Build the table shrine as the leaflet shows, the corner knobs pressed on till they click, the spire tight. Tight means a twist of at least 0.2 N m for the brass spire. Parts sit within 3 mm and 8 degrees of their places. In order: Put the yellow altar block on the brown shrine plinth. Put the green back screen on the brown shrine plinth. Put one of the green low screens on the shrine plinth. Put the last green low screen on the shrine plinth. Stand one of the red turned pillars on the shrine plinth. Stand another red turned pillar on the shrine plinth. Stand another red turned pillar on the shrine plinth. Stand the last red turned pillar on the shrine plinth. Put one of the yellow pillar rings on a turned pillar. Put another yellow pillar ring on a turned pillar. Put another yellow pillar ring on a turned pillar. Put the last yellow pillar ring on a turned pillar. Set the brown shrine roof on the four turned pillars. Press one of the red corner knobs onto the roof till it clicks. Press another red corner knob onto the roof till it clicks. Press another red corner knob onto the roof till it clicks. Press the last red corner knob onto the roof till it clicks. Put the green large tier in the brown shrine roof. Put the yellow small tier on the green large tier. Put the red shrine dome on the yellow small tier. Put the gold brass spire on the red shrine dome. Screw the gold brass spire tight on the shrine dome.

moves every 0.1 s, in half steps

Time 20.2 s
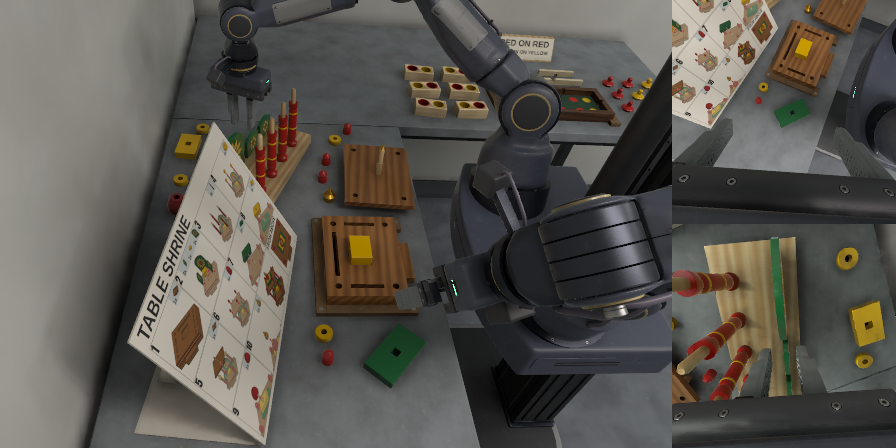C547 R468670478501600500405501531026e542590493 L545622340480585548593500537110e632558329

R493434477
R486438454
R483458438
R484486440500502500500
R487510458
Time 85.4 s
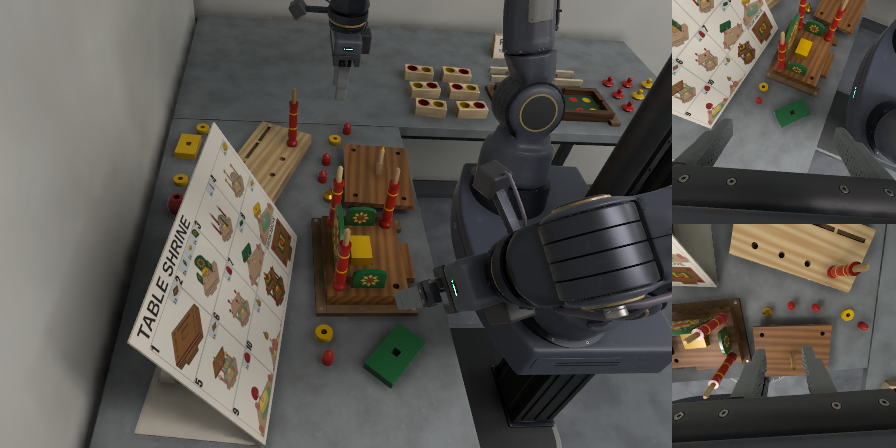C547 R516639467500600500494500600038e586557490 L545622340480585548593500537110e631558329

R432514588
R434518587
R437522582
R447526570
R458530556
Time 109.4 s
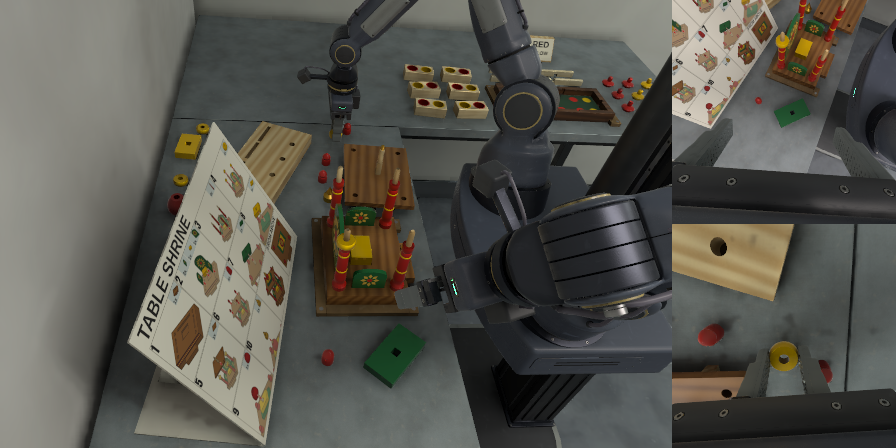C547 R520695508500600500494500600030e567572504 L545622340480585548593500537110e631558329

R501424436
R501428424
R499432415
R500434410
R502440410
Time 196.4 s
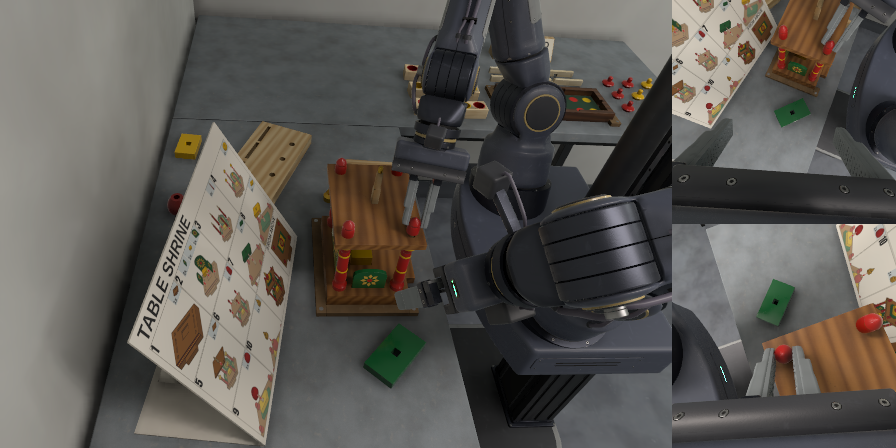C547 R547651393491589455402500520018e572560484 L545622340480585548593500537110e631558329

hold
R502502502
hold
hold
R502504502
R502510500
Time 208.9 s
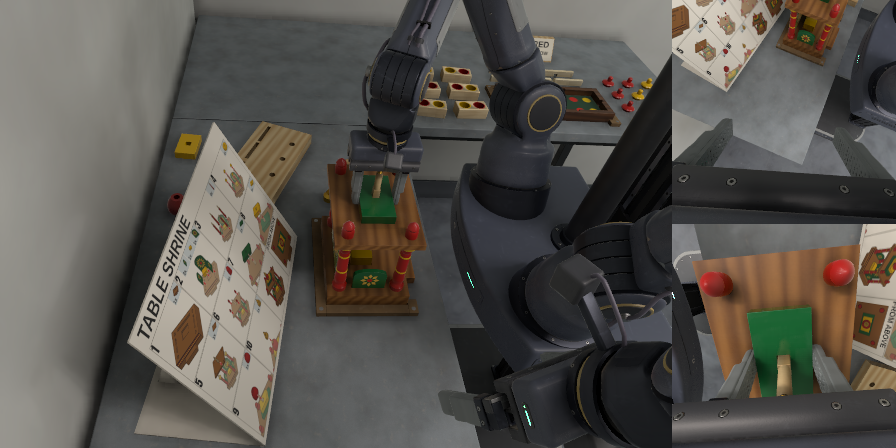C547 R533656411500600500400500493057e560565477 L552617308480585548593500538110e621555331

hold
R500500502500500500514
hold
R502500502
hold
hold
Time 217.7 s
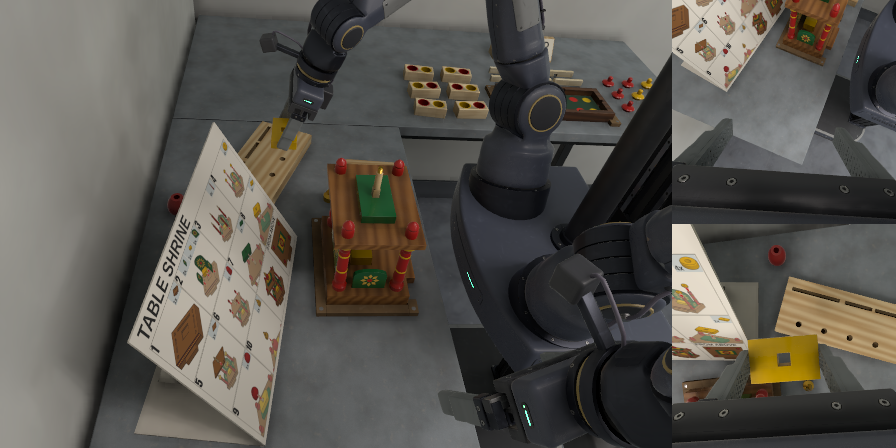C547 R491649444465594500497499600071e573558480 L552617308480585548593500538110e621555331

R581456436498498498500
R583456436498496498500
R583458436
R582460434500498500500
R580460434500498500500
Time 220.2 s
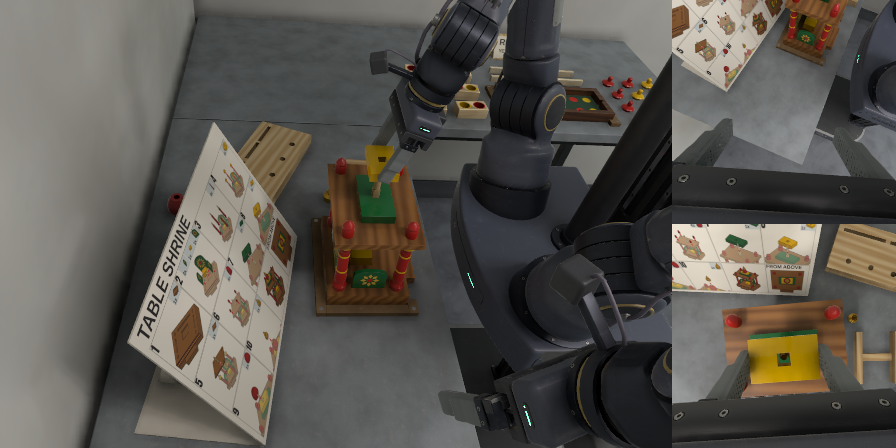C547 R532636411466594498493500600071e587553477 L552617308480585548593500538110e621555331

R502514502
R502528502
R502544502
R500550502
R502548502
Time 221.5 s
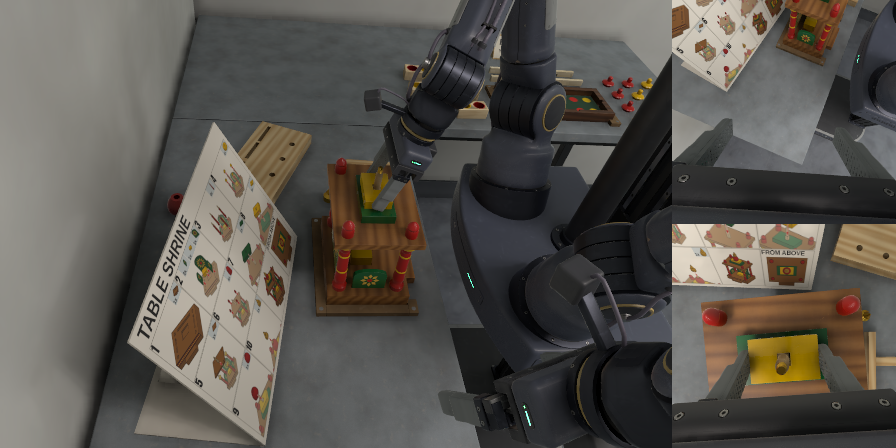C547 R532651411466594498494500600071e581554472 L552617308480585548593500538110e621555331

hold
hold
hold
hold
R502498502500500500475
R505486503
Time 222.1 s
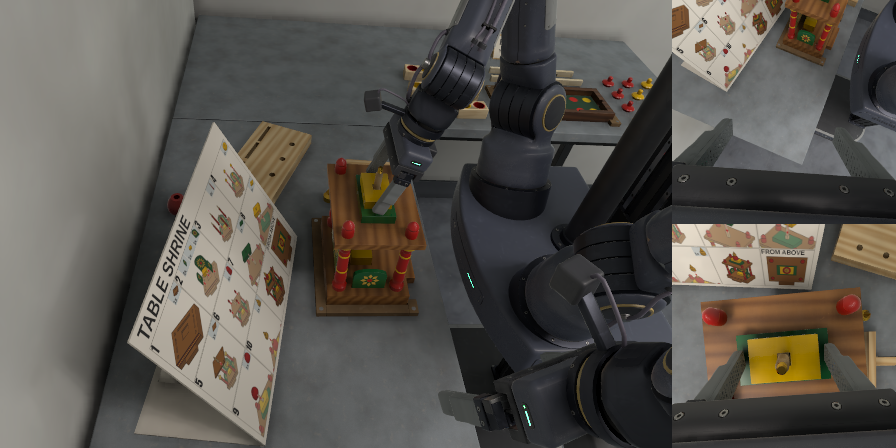C547 R532651411466594498494500600086e581554472 L552617308480585548593500538110e621555331

R507472505
R492462512500498502500
R472458522
R445456538500496500500
R428456548500494500500
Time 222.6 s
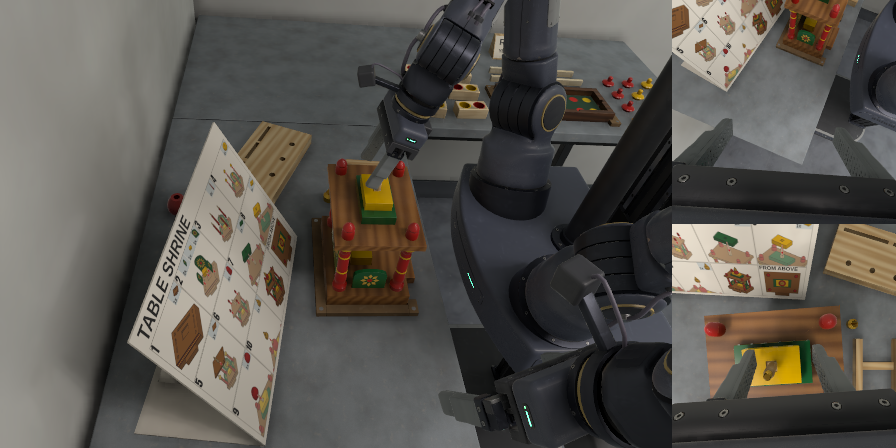C547 R526642415466594497492500600061e584554477 L552617308480585548593500538110e621555331

R415456552500492500500
R413460553500492500500
R407466556500490500500
R409472554500490502500
R405478556500490502500
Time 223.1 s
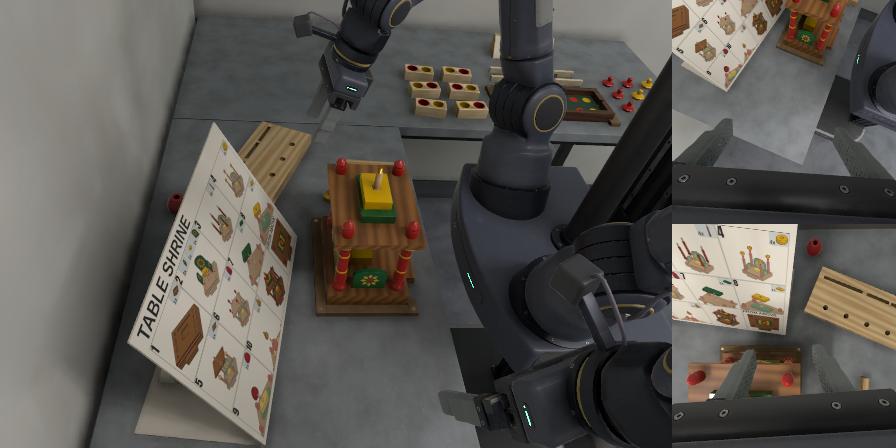C547 R502632429466594495484500599061e580556481 L552617308480585548593500538110e621555331

R405484554500490500500
R401490553500490500500
R404498548500490502500
R401508547500490502500
R403520543500490502500
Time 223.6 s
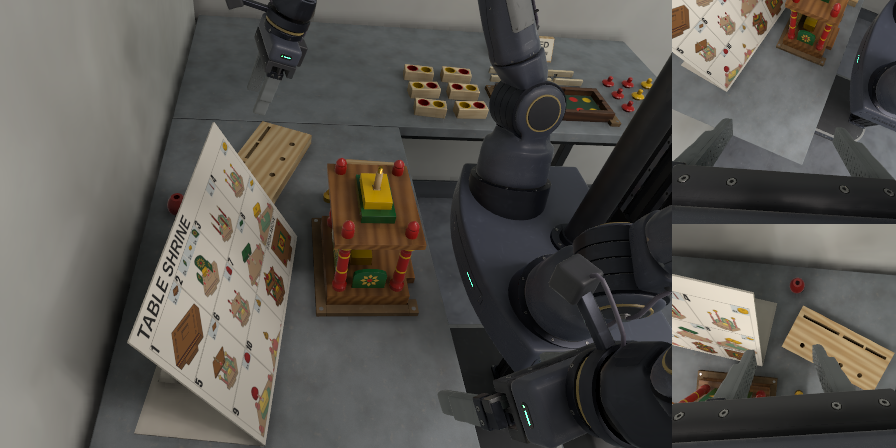C547 R476631442467594492475500597061e565563480 L552617308480585548593500538110e621555331

R405540536498492502500
R415558526498492502500
R431576514500494502500
R445590501500496502500
R456602493
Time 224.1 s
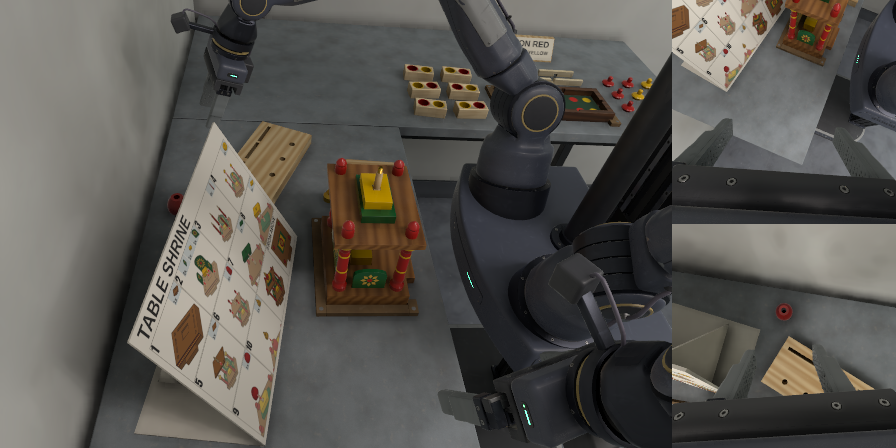C547 R456645448468594489469500595061e547576479 L551617308480585548593500538110e621555331

R463606489
R467602488
R467602488500500500500
R467596488
R472584492e463564489
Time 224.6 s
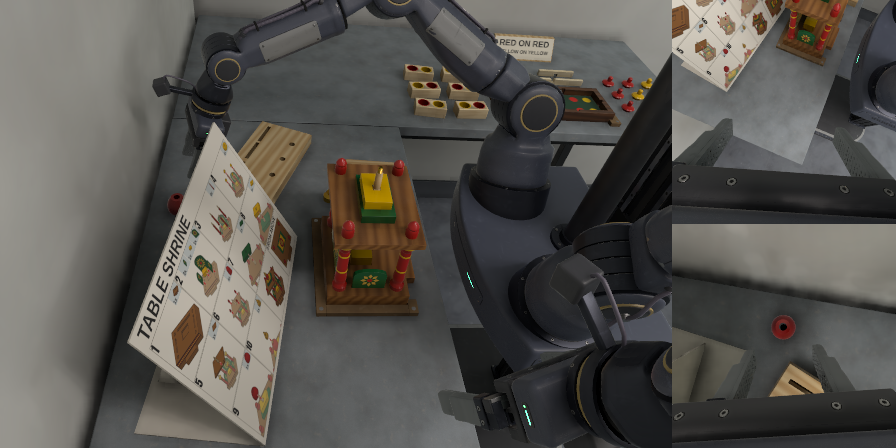C547 R446673445468594489468500595061e534593474 L552617308480585548593500538110e621555331

R480562494e474550493
R487542497
R495520497
hold
hold
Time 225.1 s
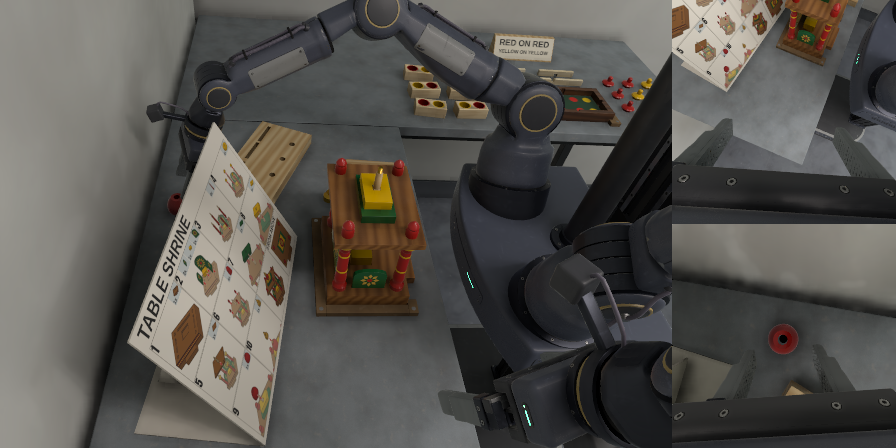C547 R442686443468594489468500595061e529600473 L552617308480585548593500538110e621555331

hold
R496514499
R491530496500498500500
R487544495
R485546495
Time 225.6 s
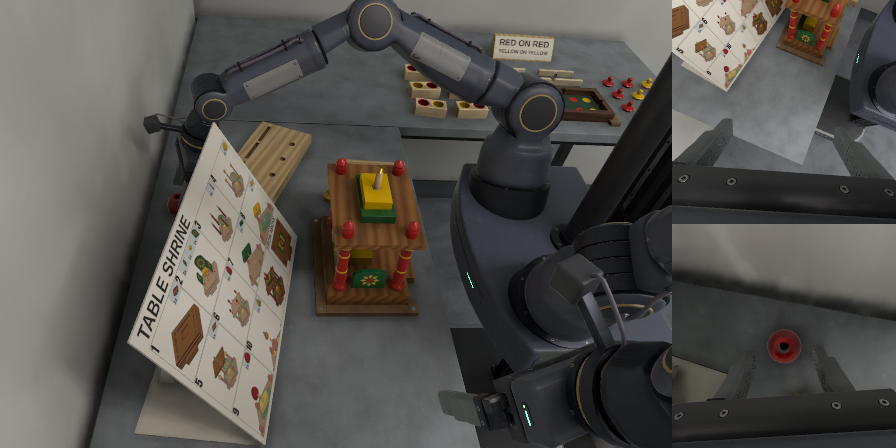C547 R439693442468594489467500595061e527605471 L552617308480585548593500538110e621555331

R485544497
R489532498
R496516499
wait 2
R502498500500500500460
R502498500500500500460
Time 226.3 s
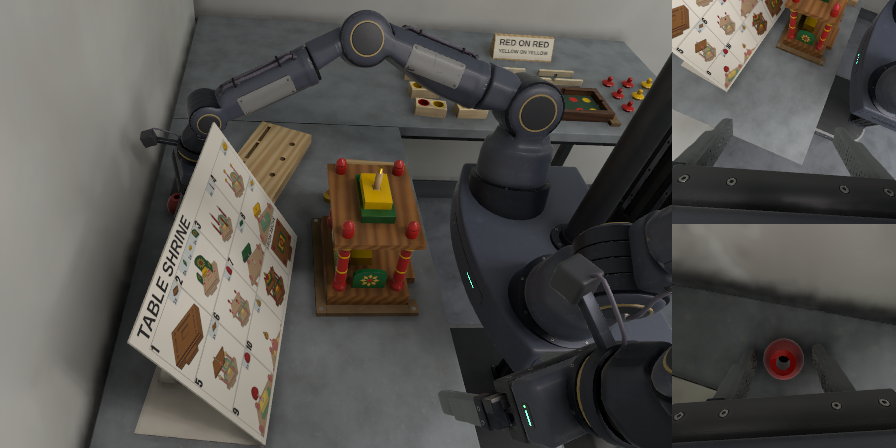C547 R437699442468594489467500595061e525612469 L552617308480585548593500538110e621555331

R502498502500500500460
R502498502
R502498502500500502460
R502500502500500502460
R502500502500500500490
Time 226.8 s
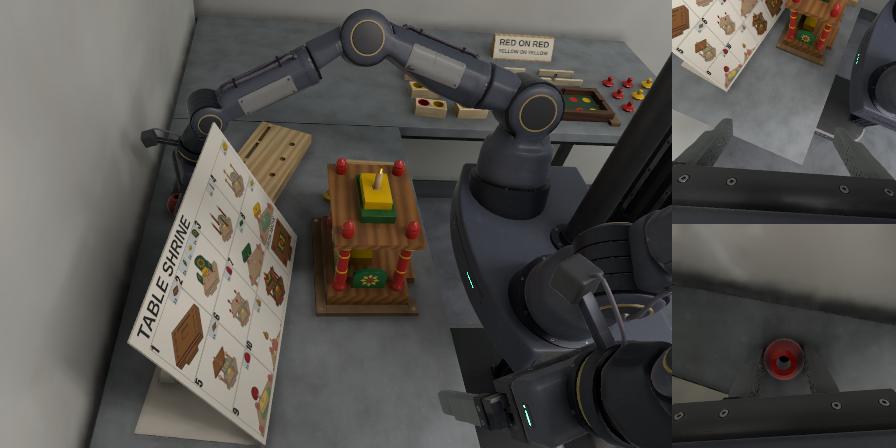C547 R437699442467594489467499595041e525612469 L552617308480585548593500538110e621555331

R502500502500500500490
R502500502500500500490
hold
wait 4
R502482500
R502460500
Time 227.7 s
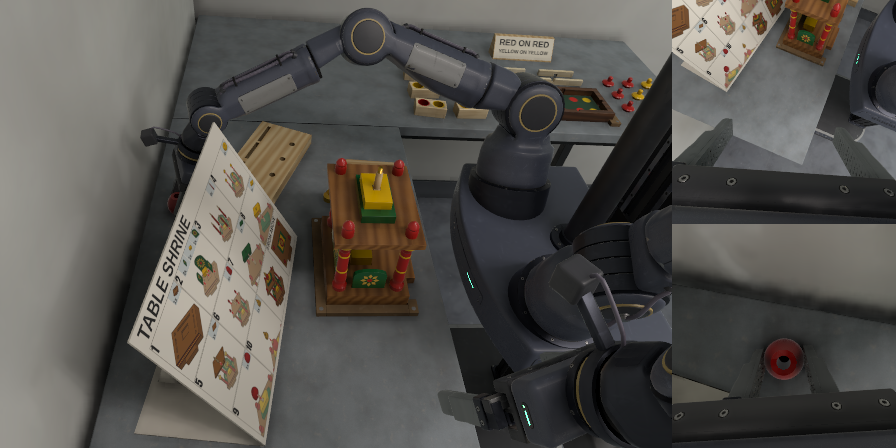C547 R437698442468594489467500594041e525611469 L551617308480585548593500538110e621555331

R500430500
R500412502
R502398502
R502392500
R502386502
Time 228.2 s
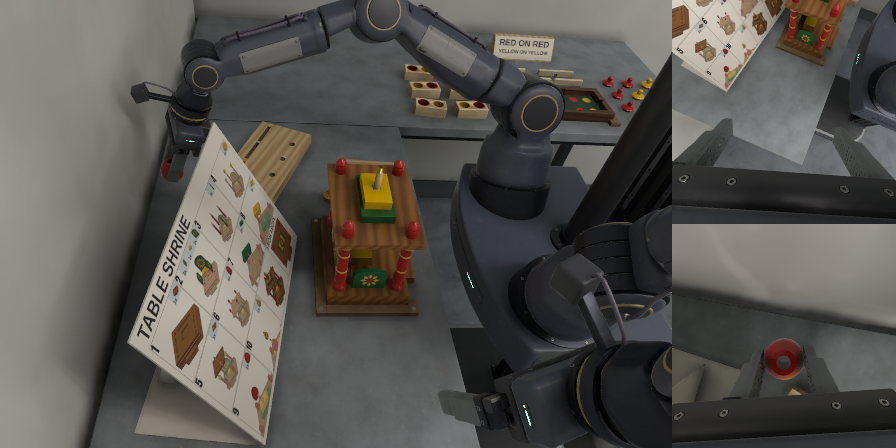C547 R437675442467594489467500595041e529600469 L552617308480585548593500538110e621555331

R502388502
R502392502
R502392500
R508400498
R518410496
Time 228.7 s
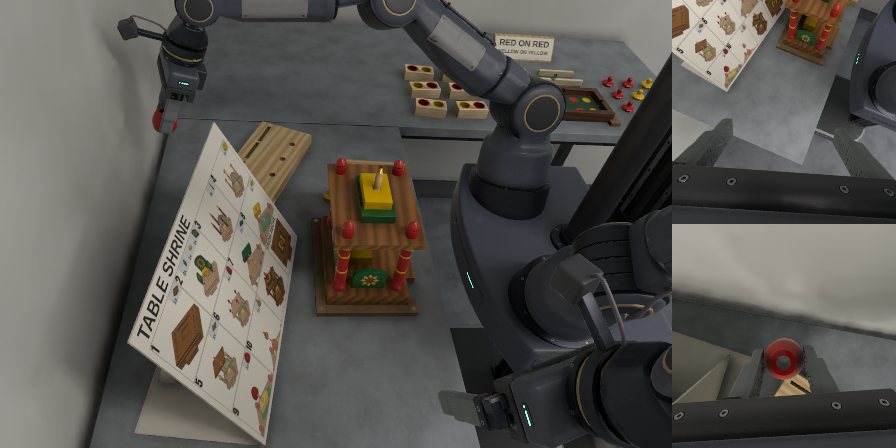C547 R438644441467594489467500594041e533592467 L552617308480585548593500538110e621555331

R541418490
R564420483
R583430475e561426526
R590440473
R596450470
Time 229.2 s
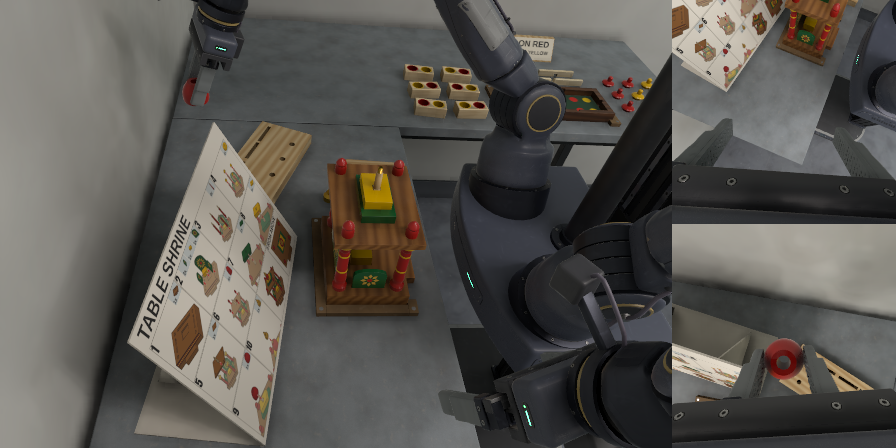C547 R456626435467594489467499595041e547575471 L552617308480585548593500538110e621555331

R598458470
R602462469
R600468469
R604472468
R606476468
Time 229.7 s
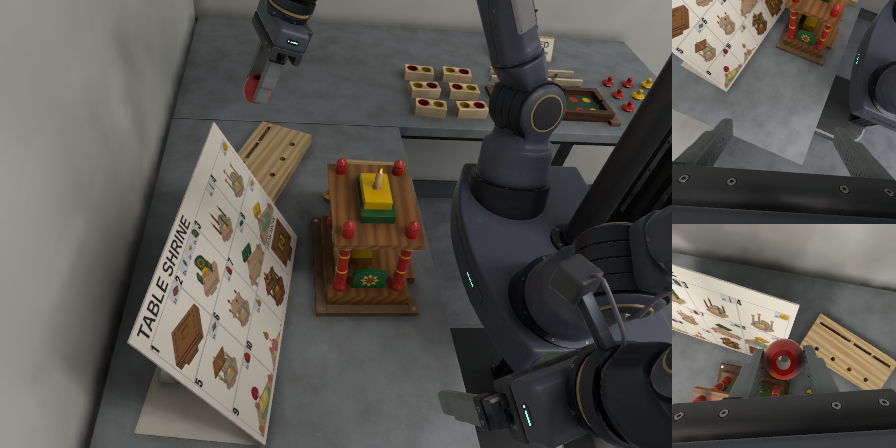C547 R483617427467594489467499595041e566561476 L552617308480585548593500538110e621555331

R604482468
R604486468
R608492468
R606498468
R604508468
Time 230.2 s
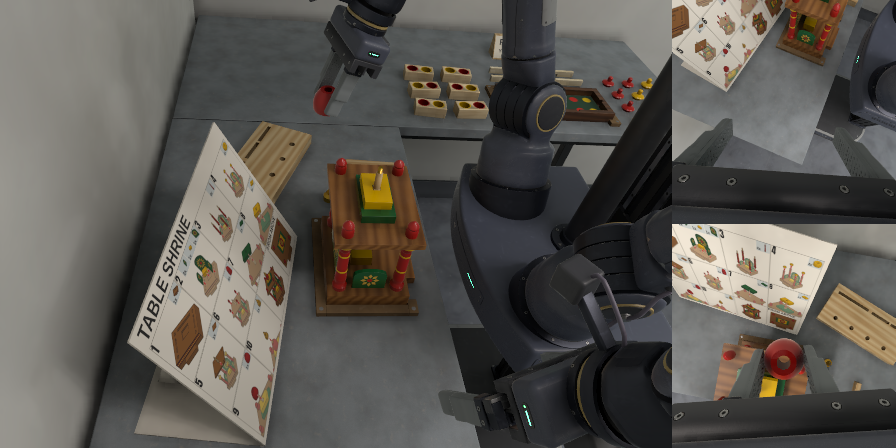C547 R508615419467594489467499595041e583555480 L552617308480585548593500538110e621555331

R602518469
R596534470
R585548474
R562560483
R535562491
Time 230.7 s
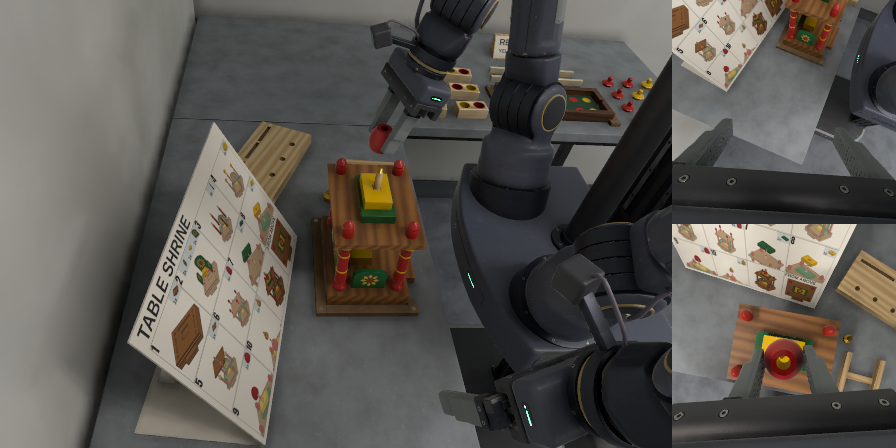C547 R531627411467594489467499595041e592553482 L552617308480585548593500538110e621555331

R516552497
R506538501
R502520502
hold
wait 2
R500498502
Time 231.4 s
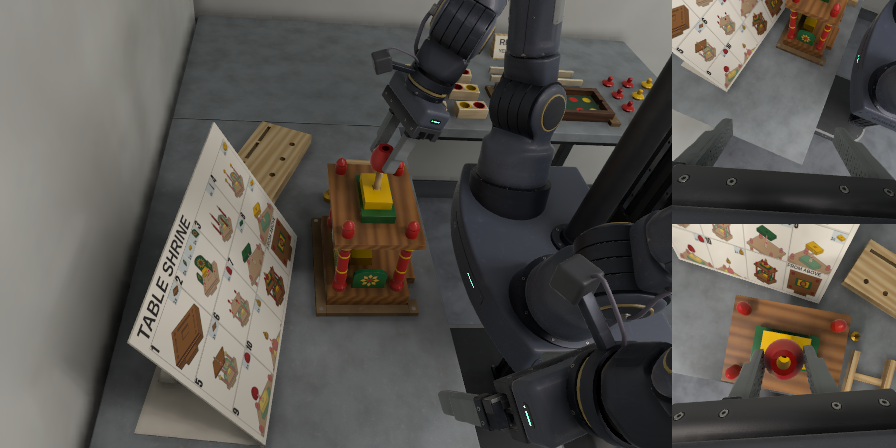C547 R532634411467594489467500594041e590553481 L552617308480585548593500538110e621555331

R498498500
R498502500
R500504502
R502506502
R502506502
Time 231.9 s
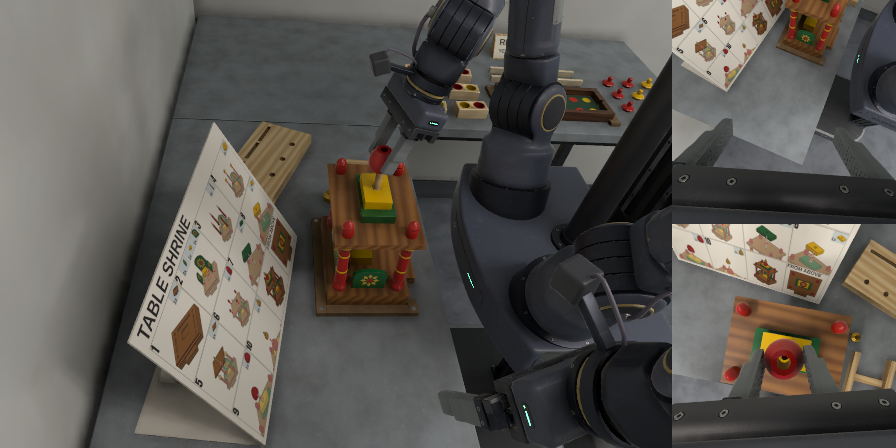C547 R532635411467594489467500594041e589553480 L552617308480585548593500538110e621555331

R502510502
R502512502
R500522502
R500530502
R502534502
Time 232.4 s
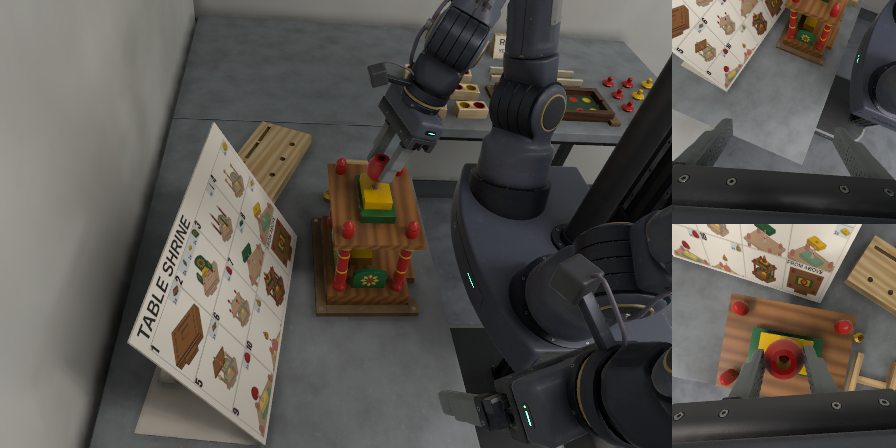C547 R532640411468594489467499595041e587554479 L552617308480585548593500538110e621555331

R502534502
R502526502
R502518502
R502508502
hold
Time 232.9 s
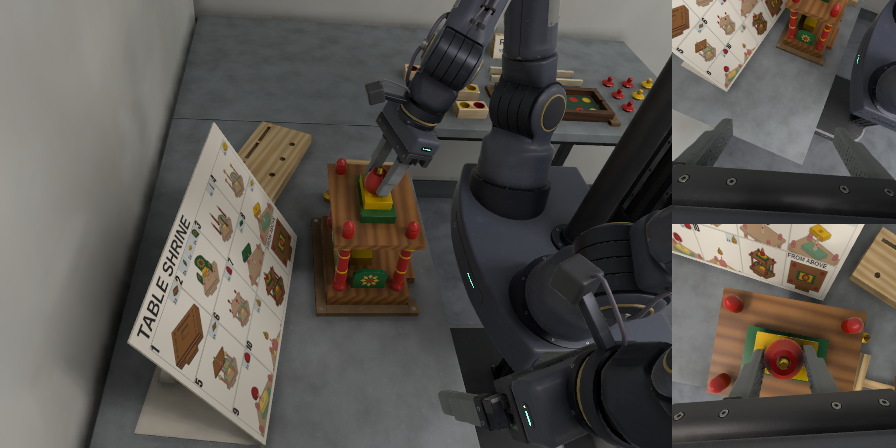C547 R532646411467594489467500594041e585554477 L552617308480585548593500538110e621555331

hold
R502500502500500500516
hold
hold
hold
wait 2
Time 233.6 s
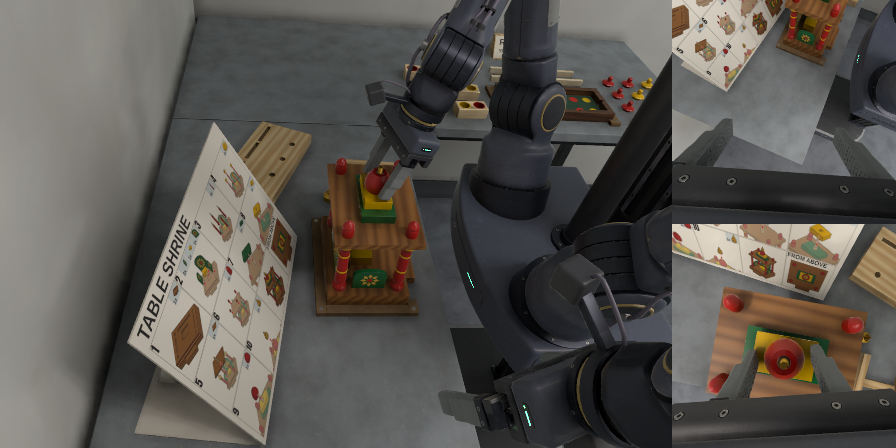C547 R532647411467594489467499594057e585554477 L552617308480585548593500538110e621555331

R505490503498500500487
R509474506
R517452513500498498500
R521436522503494495500
R514440538503490493500
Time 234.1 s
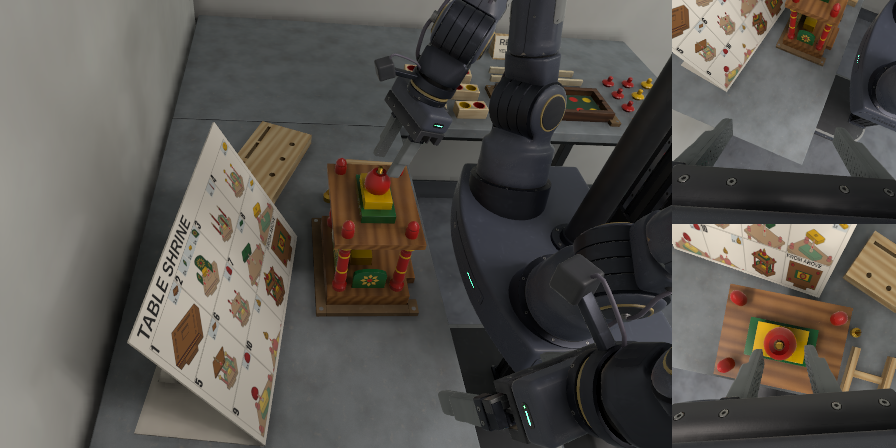C547 R535636414470595489464500593044e591553482 L552617308480585548593500538110e621555331

R501456555502486491500
R488482572504484489500
R475508587508480488500
R466534591507476486500
R461552588509474486500
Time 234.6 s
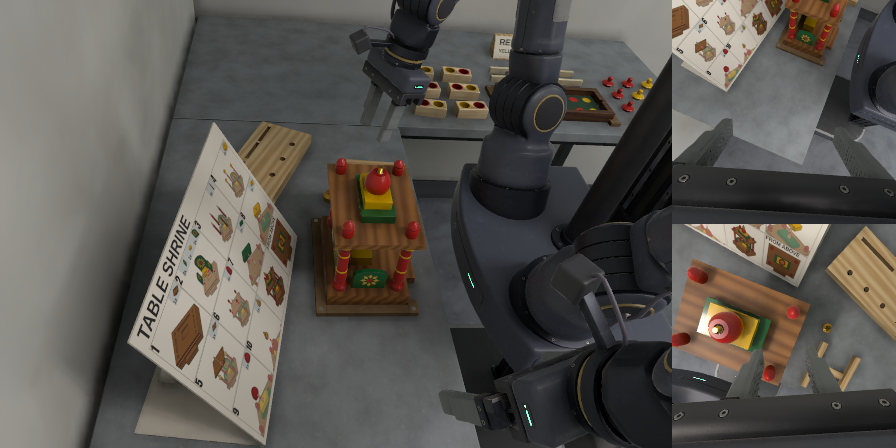C547 R529637434482598489448501586044e598554488 L552617308480585548593500538110e621555331

R460564582511474485500
R462572575512474487500
R466580570510474488500
R468586564510476488500
R472594553510478490500
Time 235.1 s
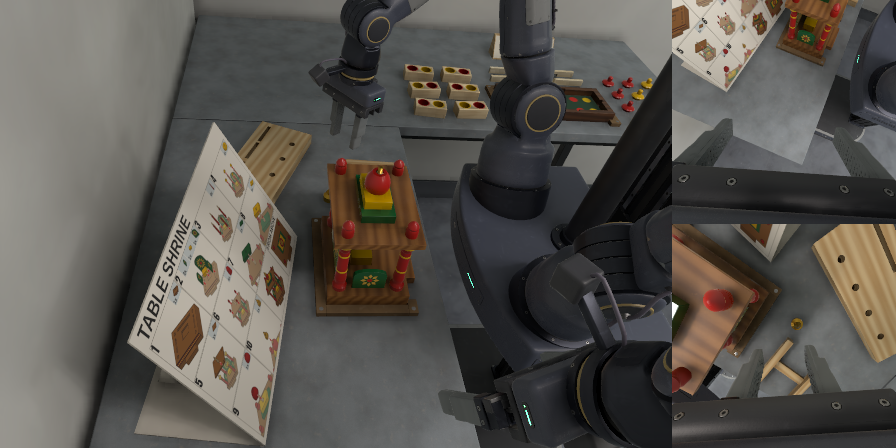C547 R519658453496600496430501572044e582557486 L552617308480585548593500538110e621555331

R478600539511482492500
R487598525507488496500
R495594513504492499500
R501578504
R502554502
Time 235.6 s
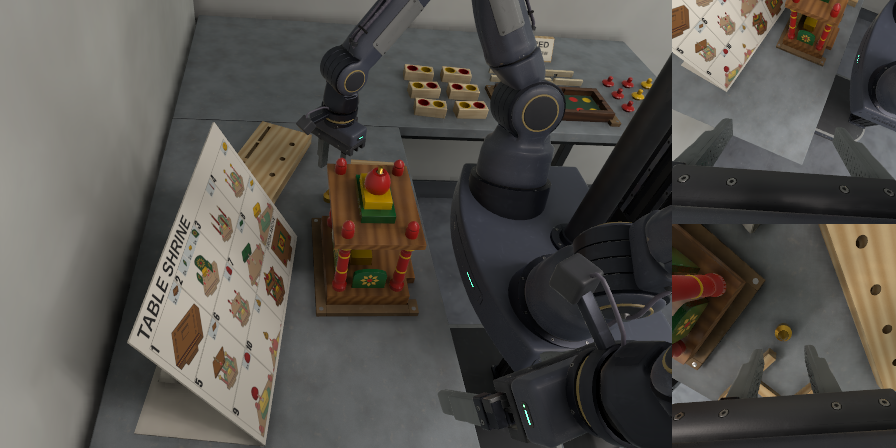C547 R517682457500600500424500565044e563565484 L552617308480585548593500538110e621555331

R502530502
R502512500
R502502500
hold
hold
R502516500
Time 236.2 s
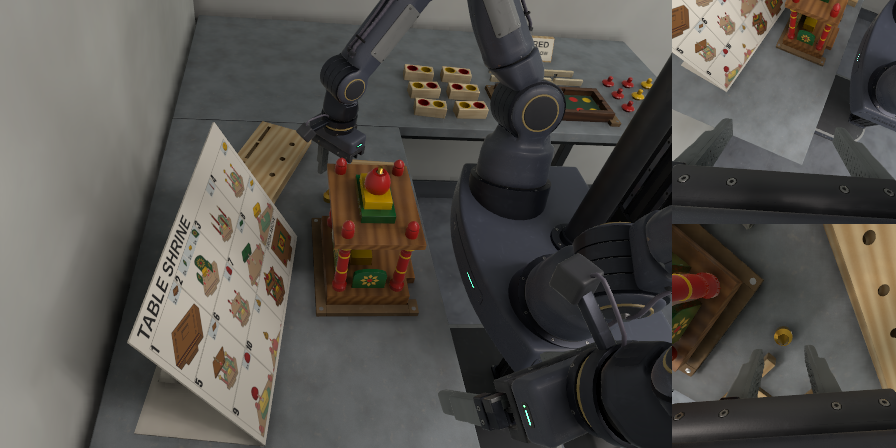C547 R517685457500600500425500566044e561566483 L552617308480585548593500538110e621555331

R502536500
R502550500e462528496
R502556500
R502548500
R502538502
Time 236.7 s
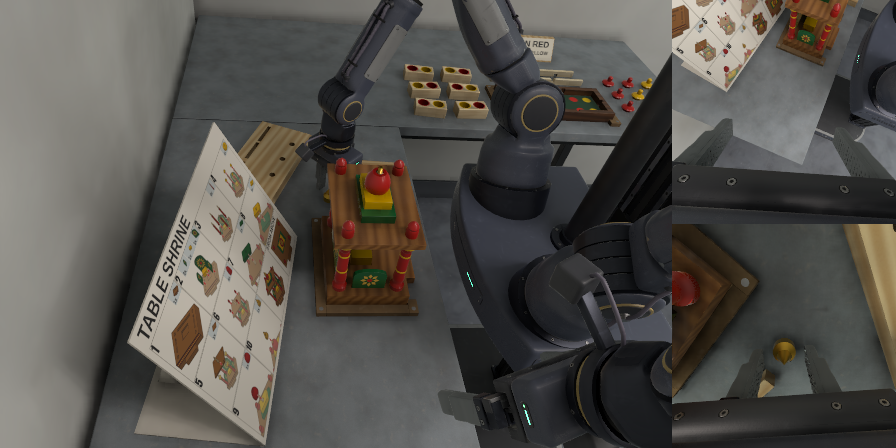C547 R517697457500600500425500566044e552572481 L551617308480585548593500538110e621555331

R502520500
hold
hold
R500498502500500500460
R500500502500500500460
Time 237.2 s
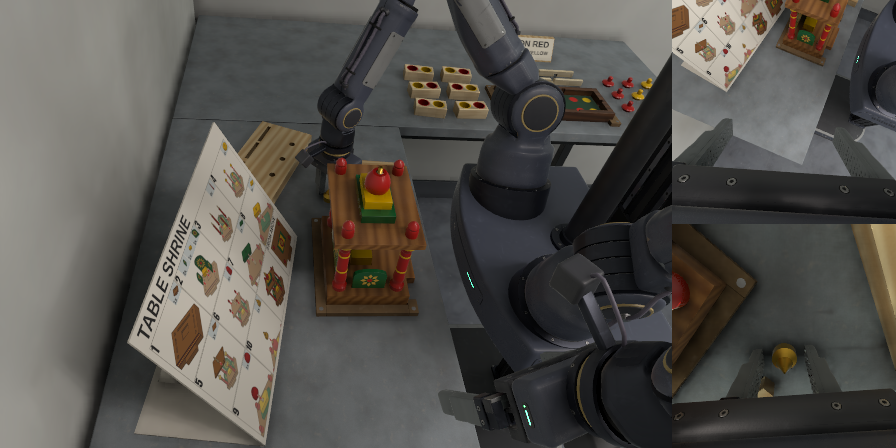C547 R517700457500600500425500566044e550574480 L552617308480585548593500538110e621555331

R502500502500500500460
hold
R502498502500500500470
hold
R500498500
hold
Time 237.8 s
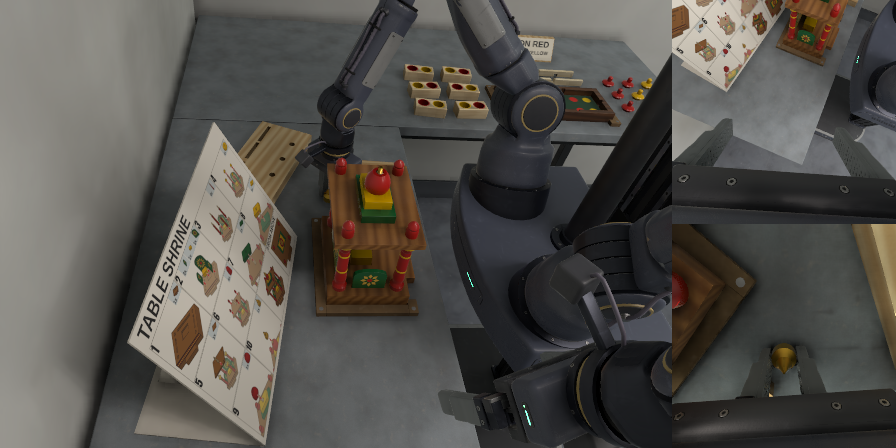C547 R517700457500600500425500566025e550574480 L552617308480585548593500538110e621555331

hold
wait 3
R502482502
R502462502
R502438502
R502418500
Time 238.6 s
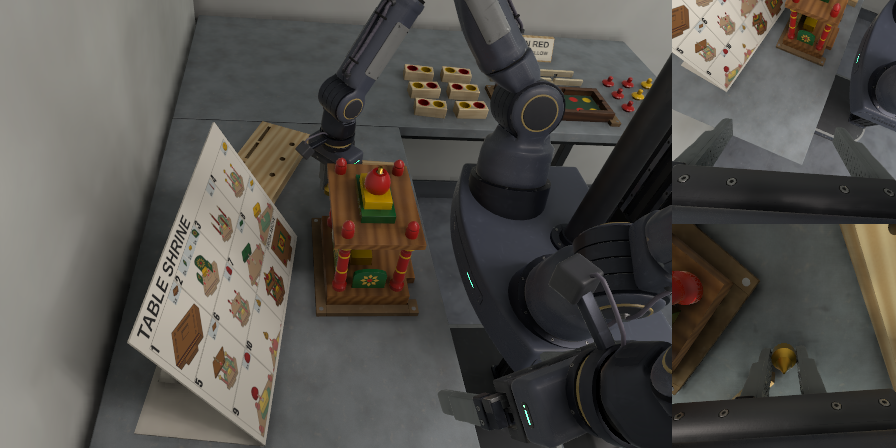C547 R517692457500600500425500566025e555570482 L552617308480585548593500538110e621555331

R502404500500498500500
R502396498500496500500
R504394491500490500500
R508398480500484500500
R514400467500480500500
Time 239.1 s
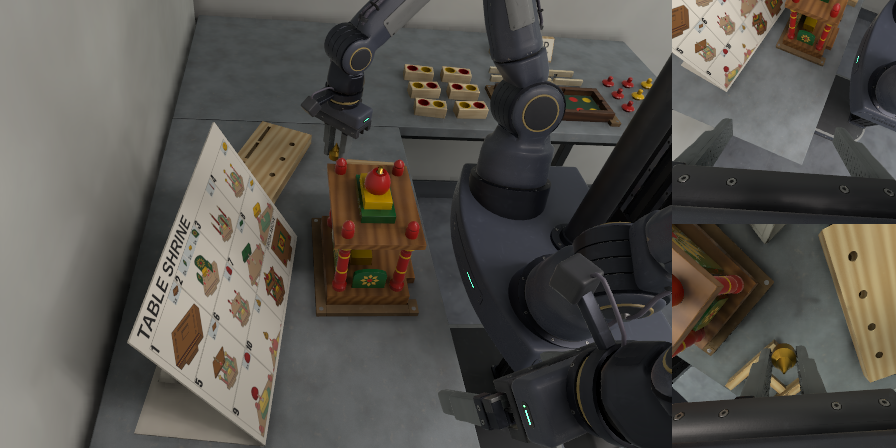C547 R517666455499600500420499560025e572560485 L552617308480585548593500538110e621555331

R517404456500478498500
R520414447500476498500
R522418438500476500500
R527426431500476500500
R529434424500474500500
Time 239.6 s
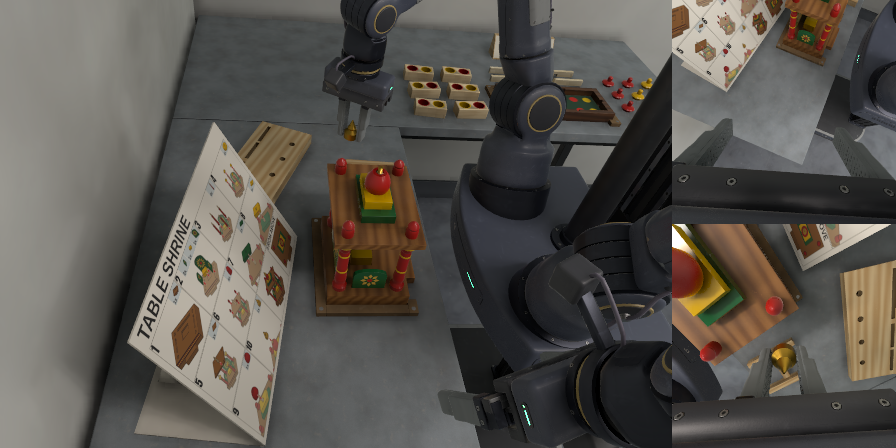C547 R523643439500600500409500542025e581557484 L552617308480585548593500538110e621555331

R528442421500474500500
R532448416500476500500
R532460416500480500500
R532470418500484500500
R525488436500490500500
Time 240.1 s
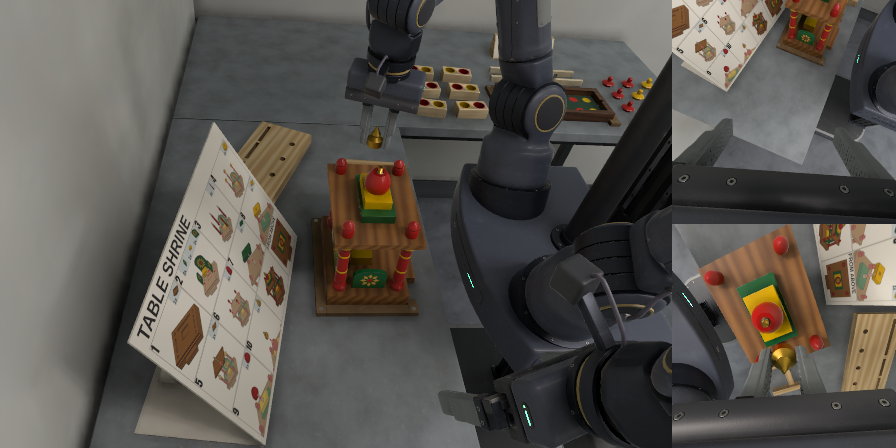C547 R530631417500600501403500523025e578556477 L552617308480585548593500538110e621555331

R517504454498492500500
R510520478
R505526493
R502518502
hold
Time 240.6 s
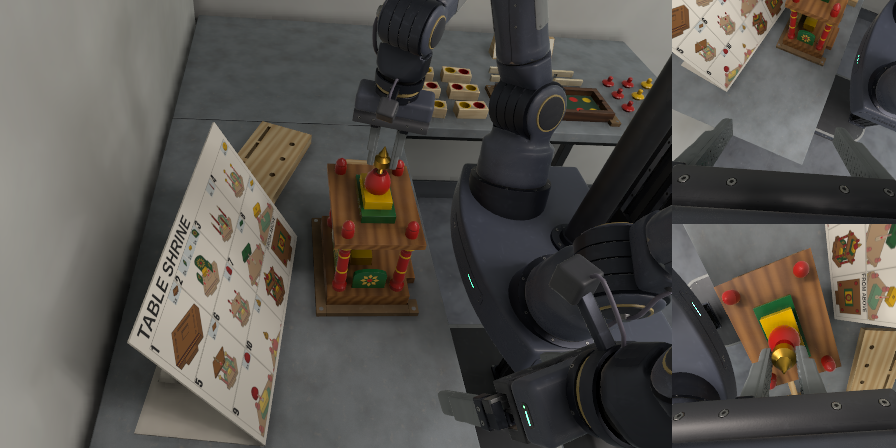C547 R533635411500600500402500519025e575557474 L552617308480585548593500538110e621555331

R503498504
hold
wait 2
R503500504
R503502504
R503506504
